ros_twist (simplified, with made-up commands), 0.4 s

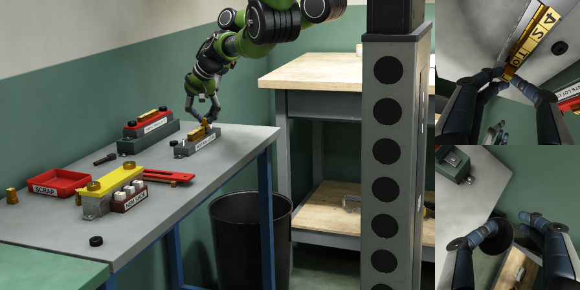R 543 -297 110, 56 -9 -82, 50 -75 43, 37, tips 0 -28 145, 12 27 147, -12 26 146. L 448 -86 72, 10 -31 -94, 92 40 -3, 4, tips 0 12 145, 12 -14 147, -12 -3 145. Base. Camera -350 1433 519, 43 -85 -30, -90 -43 -6

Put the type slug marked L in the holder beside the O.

right_twist: {linear: {x: 0.000, y: 0.000, z: 0.000}, angular: {x: 0.00, y: 0.00, z: 0.00}}
right_gripper: {position: 0.037}
right_thumb: {thumb_x: 0.000, thumb_y: 0.000, thumb_z: 0.000}
right_index: {index_x: 0.000, index_y: 0.000, index_z: 0.000}
right_middle: {middle_x: 0.000, middle_y: 0.000, middle_z: 0.000}
left_twist: {linear: {x: 0.000, y: 0.006, z: -0.019}, angular: {x: 0.01, y: 0.04, z: 0.03}}
left_gripper: {position: 0.000}
left_thumb: {thumb_x: 0.000, thumb_y: 0.000, thumb_z: 0.000}
left_index: {index_x: 0.000, index_y: 0.000, index_z: 0.000}
left_middle: {middle_x: 0.000, middle_y: 0.000, middle_z: 0.000}
cmd_vel: {linear: {x: 0.000, y: 0.000}, angular: {z: 0.000}}
